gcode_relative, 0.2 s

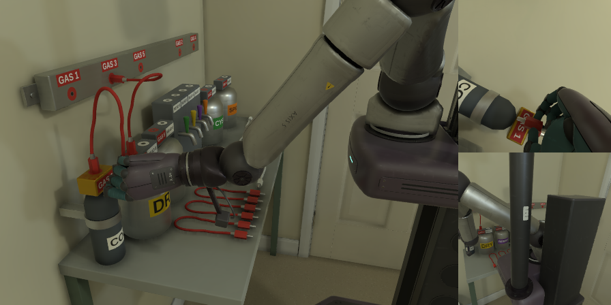R 579 274 200, 88 -42 -20, 44 90 2, 3, tips 18 33 106, 18 59 108, 7 44 64, -10 41 57, -22 41 52. Base. Camera 239 761 508, 23 -88 -41, -97 -26 0

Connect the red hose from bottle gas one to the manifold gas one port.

G91 G1 X-0.6 Y0.3 Z2.2 A-1.2 B0.5 C-0.3 S0.0
M100 (thumb) 0.5 5.3 -3.1
M100 (index) 1.8 -5.8 -4.7
